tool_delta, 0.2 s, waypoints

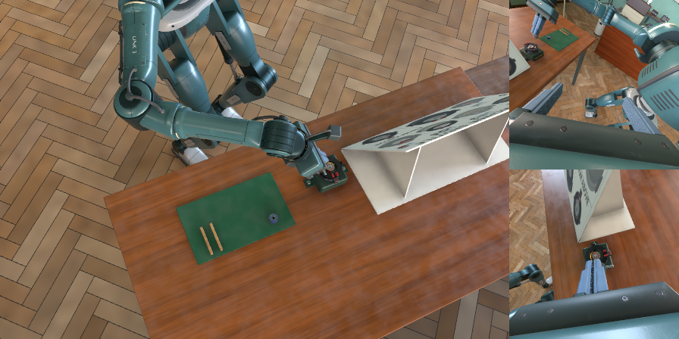R 199 935 465, 55 81 21, 37 0 -93, 2. L 255 776 883, -68 54 -49, -66 -18 73, 110. Base. Camera 1918, 5 91 42, 100 -5 0

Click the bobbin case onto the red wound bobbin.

R506496512502500497498 L500500500
